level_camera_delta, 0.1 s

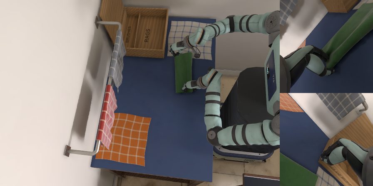R 77 1231 728, -13 99 2, -98 -13 13, 0, tips 11 33 104, 18 40 105, 3 40 105. L 159 1350 570, 0 100 0, 100 0 -4, 32, tips 13 -17 104, 18 -61 106, 3 -62 105. Base. Camera 1364, -8 92 38, 100 9 0

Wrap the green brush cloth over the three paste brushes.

R500500500500500500500t501504500i500501500m500499499 L500502500500500500499t500499500i500501500m500501500 B500500500
